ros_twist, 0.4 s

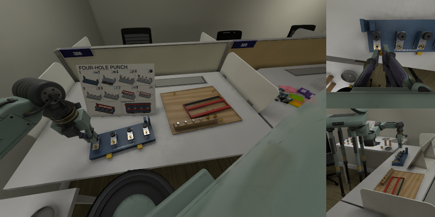R 561 102 122, 0 -1 -100, -25 -97 0, 8. Base. Head -32 48. Camera 223 -42 542, 57 -36 -74, -53 -85 0

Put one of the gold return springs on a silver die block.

twist: {linear: {x: -0.001, y: 0.025, z: -0.055}, angular: {x: 0.00, y: 0.00, z: 0.00}}
gripper: {position: 0.000}
cmd_vel: {linear: {x: 0.000, y: 0.000}, angular: {z: 0.000}}
head: {pan: 0.00, tilt: 0.00}
